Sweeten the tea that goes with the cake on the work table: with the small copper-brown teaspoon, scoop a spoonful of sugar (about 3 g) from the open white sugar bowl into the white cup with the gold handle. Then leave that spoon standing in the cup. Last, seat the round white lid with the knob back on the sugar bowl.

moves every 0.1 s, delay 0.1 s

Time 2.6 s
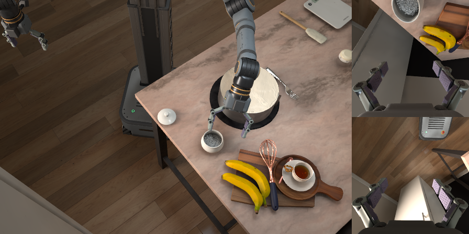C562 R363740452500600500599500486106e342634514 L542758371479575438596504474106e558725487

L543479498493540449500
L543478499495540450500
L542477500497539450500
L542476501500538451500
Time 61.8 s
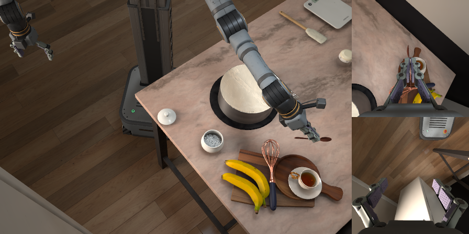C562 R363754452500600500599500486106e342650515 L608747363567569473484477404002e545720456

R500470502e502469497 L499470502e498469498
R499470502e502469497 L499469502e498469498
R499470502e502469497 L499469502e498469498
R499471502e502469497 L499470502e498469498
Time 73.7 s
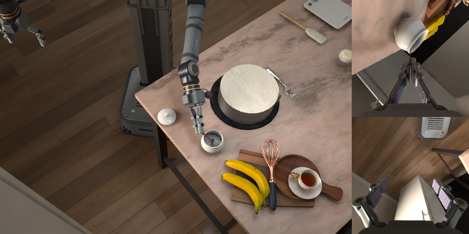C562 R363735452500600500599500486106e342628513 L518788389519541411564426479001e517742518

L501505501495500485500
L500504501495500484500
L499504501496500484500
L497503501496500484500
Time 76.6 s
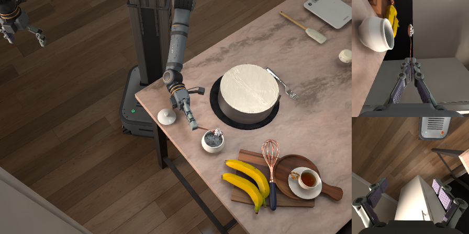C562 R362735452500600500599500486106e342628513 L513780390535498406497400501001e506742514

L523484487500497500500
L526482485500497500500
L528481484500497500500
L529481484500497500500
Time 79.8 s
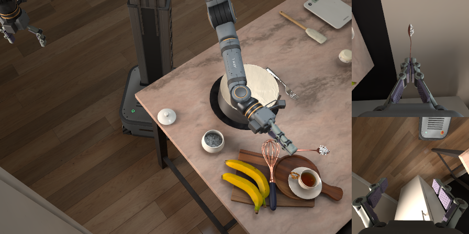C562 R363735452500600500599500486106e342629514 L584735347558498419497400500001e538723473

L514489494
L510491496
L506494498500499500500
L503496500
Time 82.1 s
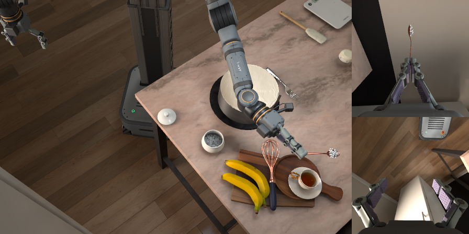C562 R363741452500600500599500486106e342635513 L589736344560498420497400500001e539725468

R500532502e502528495 L500532502e498527497
R500528502e502527497 L500527502e499527498
R500527502e502527497 L500527502e499527498
R500527502e502527497 L500526502e499528498
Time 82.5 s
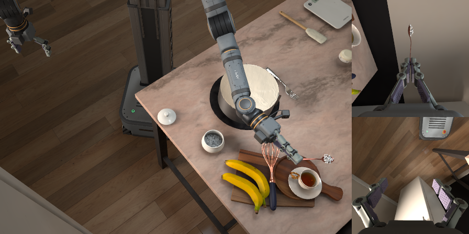C562 R363750452500600500599500486106e342642512 L589746343560498420497400500001e538732468

R499527502e502528498 L500527502e499528498
R499528502e502528497 L499527501e499528498
R499528502e502527497 L500527501e499528498
R500529502e502527497 L500527502e499528498
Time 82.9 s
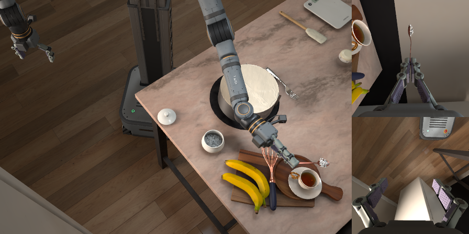C562 R363759452500600500599500486106e342651513 L589755344560498420497400500001e538741468

R500528502e502527497 L500527502e499528499
R500526502e502527499 L500525502e500528499
R500522502e501527502 L500521502e501529500
R500515502e501520502 L500514502e501522500
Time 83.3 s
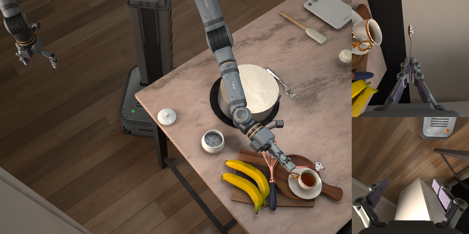C562 R363770452500600500599500486106e342663513 L589765343560498420497400500001e539753468

hold
hold
hold
R499500502
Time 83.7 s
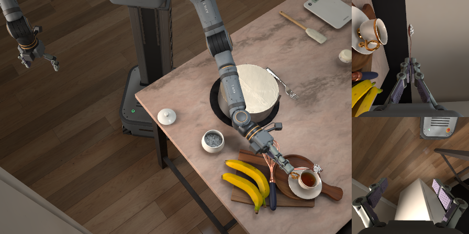C562 R363772452500600500599500486106e342666514 L589768344560498420497400500001e539756468

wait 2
L499501501
L499505500500500501500
L499510499499500503500
L499515499499500506500
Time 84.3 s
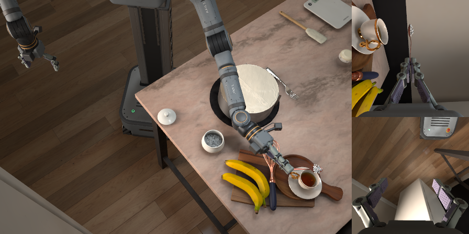C562 R363772452500600500599500486106e342666514 L589769343560498420497400500001e538756467

L500518499500501510500
L501519501500501515500
R500499502 L502516501500500518500
L503513502500500520500
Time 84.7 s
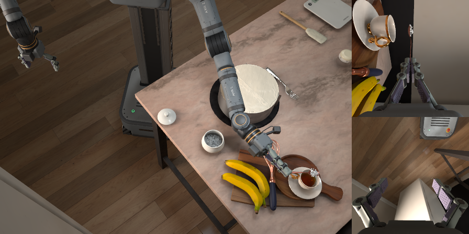C562 R363773452500600500599500486106e342666514 L589774343560503420506400500001e538755466

L504507502501500521500
L505501501501500521500
L505496501500500521500
L506494501500500521500
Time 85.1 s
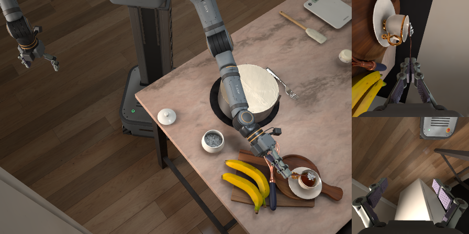C562 R363772452500600500599500486106e342666514 L591778343557519420531405500001e541754467

L506493502500500521500
L507494502500501521500
L507495501500501521500
L508496501500501520500
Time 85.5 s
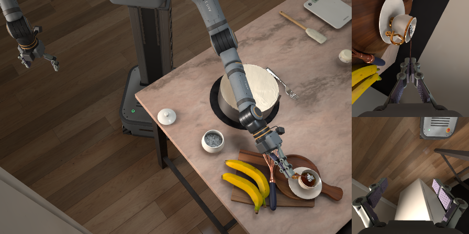C562 R363772452500600500599500486106e342666514 L593776343552532420552414499001e545752467

L508497501500500520500
L509500501500500519500
L510502501500500518500
L510503501500500516500
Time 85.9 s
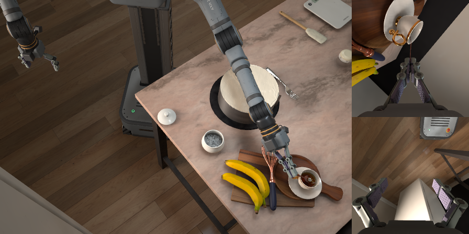C562 R363772452500600500599500486106e342666514 L596776342543542420569427499001e548748466

L508503502500500513500
L505502502500500510500
hold
L501499502
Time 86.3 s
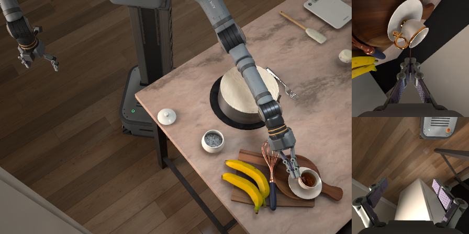C562 R363772452500600500599500486106e342666514 L598777342537548420578438499001e549745464

hold
hold
hold
L500499502500500501524
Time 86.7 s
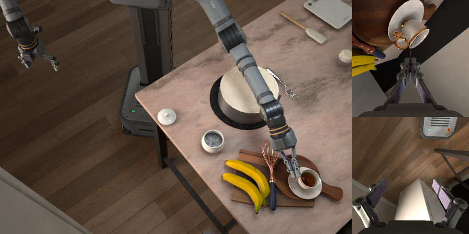C562 R363772452500600500599500486106e342666514 L598777342536548420579439499001e550744464

hold
L500499501
L500498501500500500500
hold
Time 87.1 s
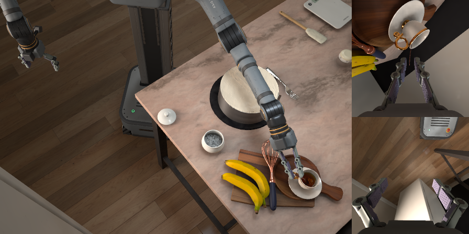C562 R363772452500600500599500486106e342666514 L599777342536549420580439499030e550744464

hold
hold
hold
L499498504
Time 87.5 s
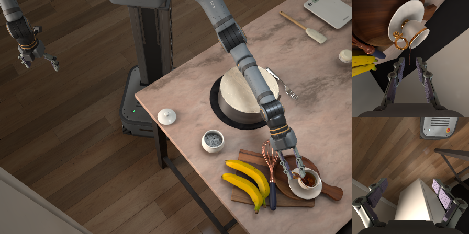C562 R363772452500600500599500486106e342666514 L599777342536549420579439499030e550744464

L497495507
L494491514
L491486521
L489485524
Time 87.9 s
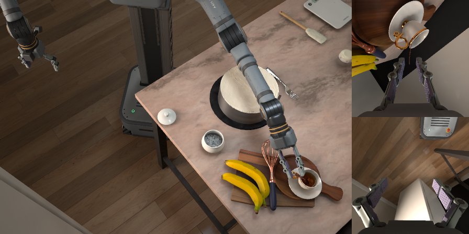C562 R363772452500600500599500486106e342666514 L598776344536549420579439499030e551746466

L490486523
L491490517
L495494510
hold
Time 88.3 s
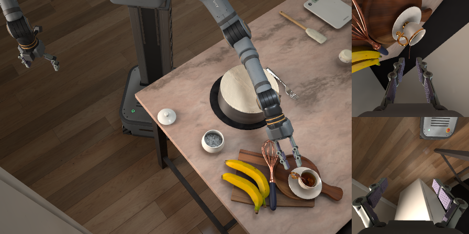C562 R363772452500600500599500486106e342666514 L595772351536549420579439499030e557750476

hold
hold
hold
L493498502500499503520
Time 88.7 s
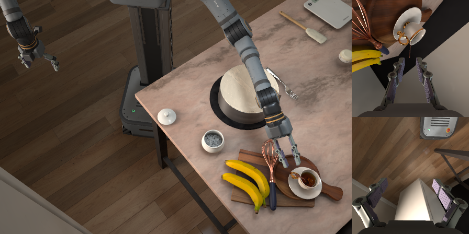C562 R363772452500600500599500486106e342666513 L595772351536549420579439499030e557750477

L485498503499497508500
L470499504499494516500
L457499506498491523500
L443499509498487531500
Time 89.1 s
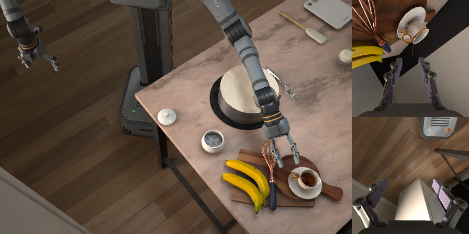C562 R363772452500600500599500486106e342666514 L591772352535551421583445501049e557751477

L433498512498484536500
L428498516499480540500
L426497519500478541500
L426497523501476541500
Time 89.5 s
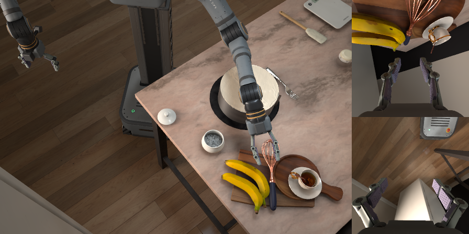C562 R363772452500600500599500486106e342666513 L569772356526562426597483520050e552755478

L427498527502475541500
L429499530503473540500
L431500533504472540500
L433502536505470539500
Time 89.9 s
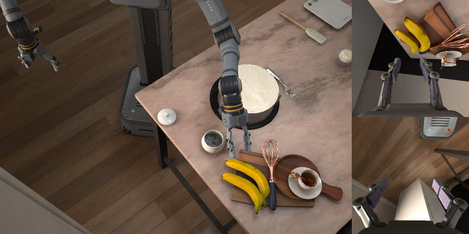C562 R363772452500600500599500486106e342666513 L549772363517571432589519542050e547759478

L435504539506468538500
L438506541507467537500
L441508542508466536500
L445510544509465535500
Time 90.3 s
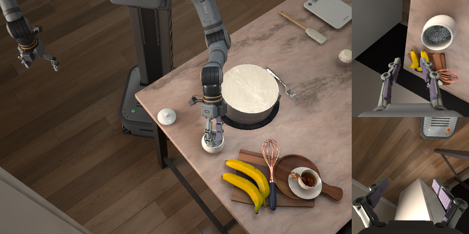C562 R363772452500600500599500486106e342666513 L528773374508580440555547569050e538765479

L448512545510463534500
L451515547512462532500
L454517547512462531500
L458520548513461529500
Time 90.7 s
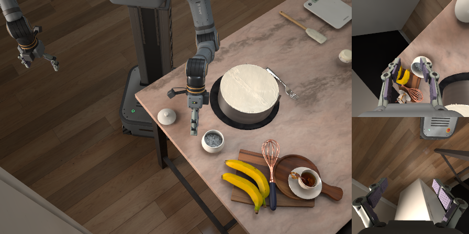C562 R363772452500600500599500486106e342666513 L509777390498587451499549587050e525772485

L461521549514461528500
L465522550515460527500
L467522549515460526500
L472521546515462523500
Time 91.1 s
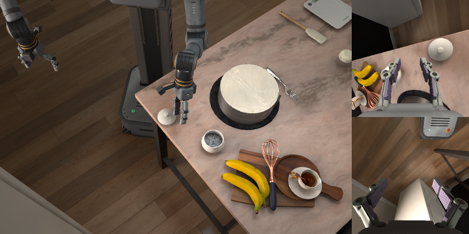C562 R363773452500600500599500486106e342666513 L497784405489591461449529581050e515777495

L476519541514466520500
L483514532512474515500
L489510523509481510500
L495506513
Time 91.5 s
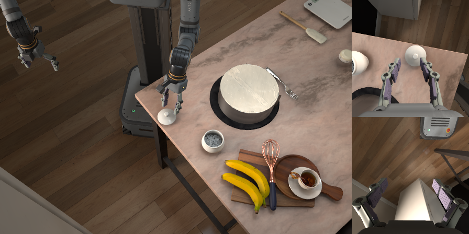C562 R362773452500600500599500486106e342666513 L490789418482593469420505560050e509779504

hold
L500500503
hold
hold
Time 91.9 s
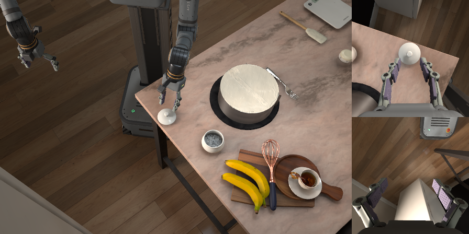C562 R362773452500600500599500486106e342666513 L489791420481594471416500555050e508779505

hold
hold
hold
L501501500
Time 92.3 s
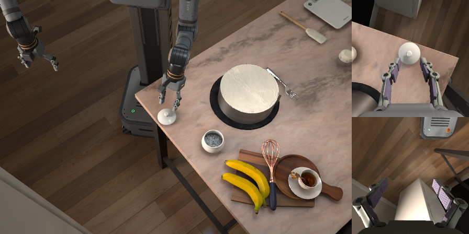C562 R363773452500600500599500486106e342666513 L489790420481594471416500555050e508779505

hold
L502501500
hold
hold
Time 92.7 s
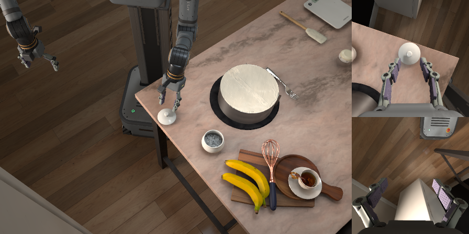C562 R363773452500600500599500486106e342666513 L489791420481594471416500555050e508779505

hold
L499505497500500501490
L497511493
L496519489
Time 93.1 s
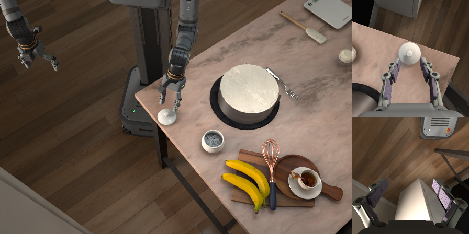C562 R363773452500600500599500486106e342666513 L489792419481594471416500555049e509779505

L495523489500500500460
L496521491499500500460
L497515495
L499508498499500500500
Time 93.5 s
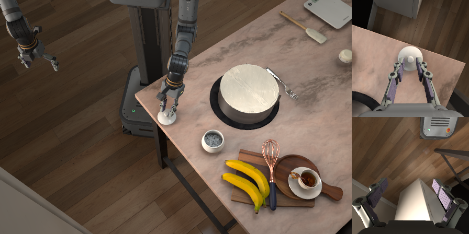C562 R363773452500600500599500486106e342666513 L487798415481594471416500555019e507779505

L500506500
hold
hold
hold
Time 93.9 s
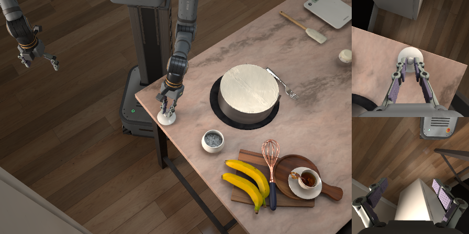C562 R363772452500600500599500486106e342666513 L487798415481593470416500555019e507779505

L503502498
L506497496
L512487492
L519476488
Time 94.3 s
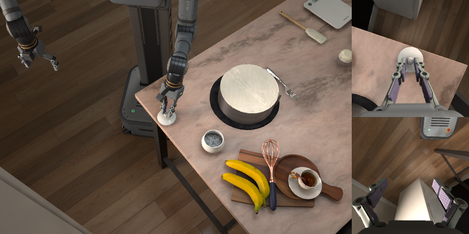C562 R362773452500600500599500486106e342666513 L487798414481594471416500555019e509779503

L526465485
L532461482
L537465478
L542472474
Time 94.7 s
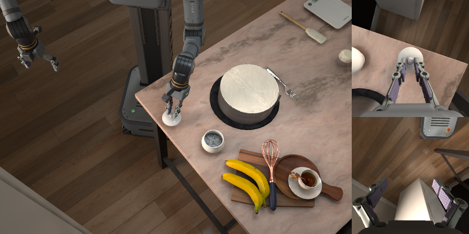C562 R363772452500600500599500486106e342666513 L495788409481594471416500555019e523775493

L546481472
L549486471
L547490472
L542492475
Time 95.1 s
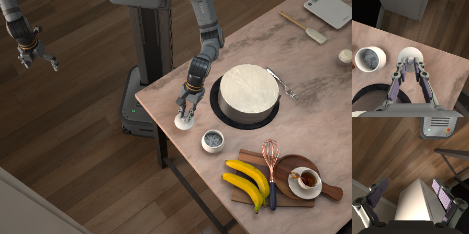C562 R363773452500600500599500486106e342666514 L509783400481594472417499555019e540767485

L533494481
L523495487
L513497493
hold
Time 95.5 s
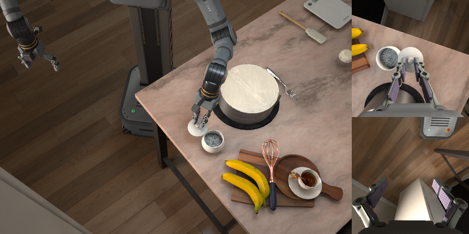C562 R363772452500600500599500486106e342666514 L519781394480594471416499555019e546763482

hold
hold
hold
hold
